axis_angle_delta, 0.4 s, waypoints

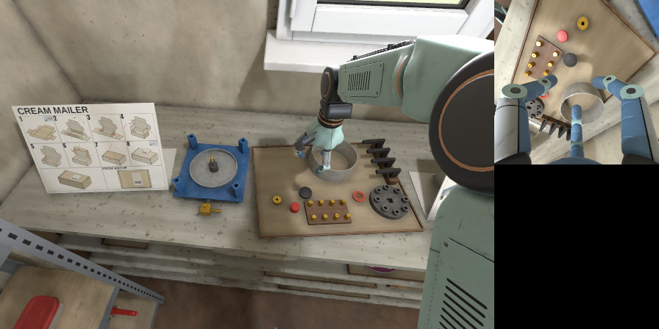R 502 187 1003, 1 0 -100, 91 42 0, 60, tips 0 -42 147, 31 18 147, -31 18 146. Base. Camera 40 234 1545, 56 20 -81, 33 -94 0

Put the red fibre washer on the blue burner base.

position: 1.2 -8.2 -0.6; rotation: -0.08 -0.07 0.99 1.3; gripper: 4.2; thumb: 0.0 1.2 -0.2; index: -1.0 -0.6 -0.3; middle: 1.0 -0.6 -0.3
base: 0.0 0.0 0.0
